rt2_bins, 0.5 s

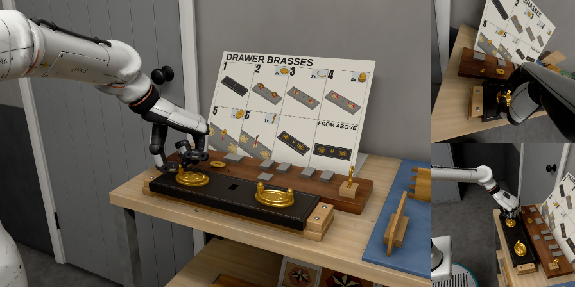R 560 61 59, 0 1 -100, 87 -50 -1, 0, tips 23 52 155, 27 79 157, 9 63 101, -14 59 91, -30 56 82. Base. Camera -158 -458 471, 80 47 -37, 50 -87 -3

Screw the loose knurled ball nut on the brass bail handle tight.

0 128 128 128 128 128 128 245 124 120 129 130 135 129 128 128 128 128 128 128 128 128 128 128 128 128
